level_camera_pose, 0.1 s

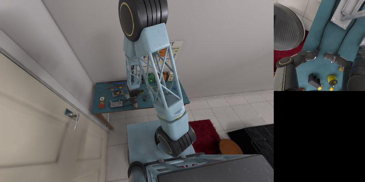R -42 844 428, -6 99 10, -51 -12 85, 23, tips 0 -24 158, 30 123 158, 0 22 160, -30 123 158. Camera 1667, 0 83 56, 100 0 0
R489711357494599510449488585023t500500500i500500500m500500500r500500500

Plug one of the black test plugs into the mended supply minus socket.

R490712357494599510449488585023i500502499r500502499
